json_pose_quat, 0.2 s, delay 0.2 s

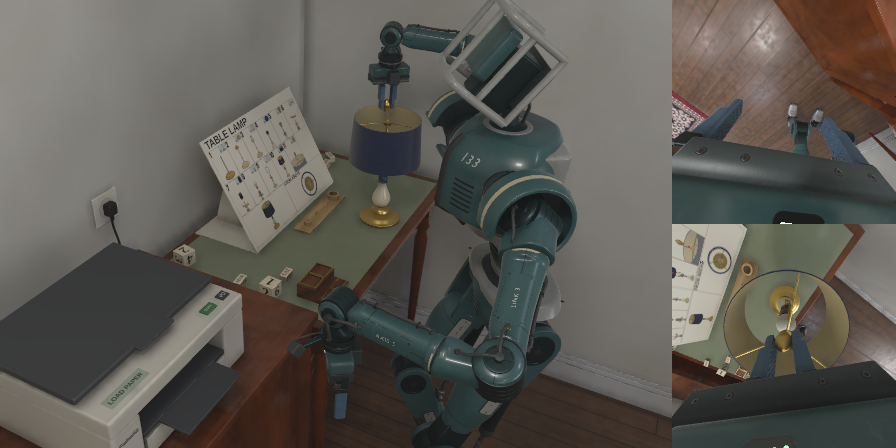R 155 -595 1105, 0 0 -100, -98 -19 0, 22. L 418 302 880, 0 1 -100, 0 -100 -1, 110. Base. Camera 586 1262 1885, -13 -83 -54, -99 13 4
{"right": {"position": [0.155, -0.595, 1.105], "rotation": [0.003, 0.771, -0.637, 0.000], "gripper": 0.022}, "left": {"position": [0.418, 0.302, 0.880], "rotation": [0.003, -1.000, 0.000, 0.001], "gripper": 0.110}, "base": [0.000, 0.000, 0.000]}

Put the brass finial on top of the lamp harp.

{"right": {"position": [0.154, -0.590, 1.101], "rotation": [0.002, 0.771, -0.637, 0.001], "gripper": 0.017}, "left": {"position": [0.418, 0.301, 0.880]}}
